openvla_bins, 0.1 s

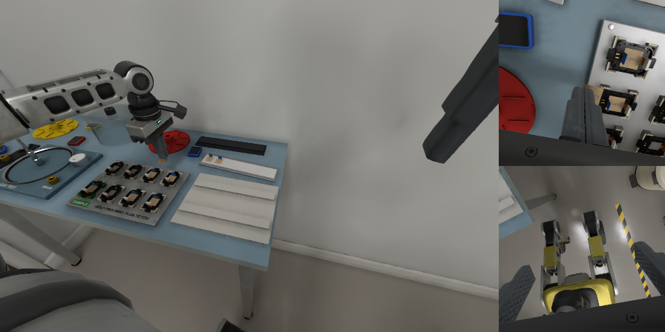R 184 0 109, 0 74 67, 91 29 -31, 110. L -249 -35 557, 0 74 67, -26 65 -72, 0. Base. Head 25 42. Camera 407, 0 -74 -67

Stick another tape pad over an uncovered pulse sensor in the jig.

128 128 128 128 128 128 255 112 130 126 128 127 127 0 128 128 128 128 128
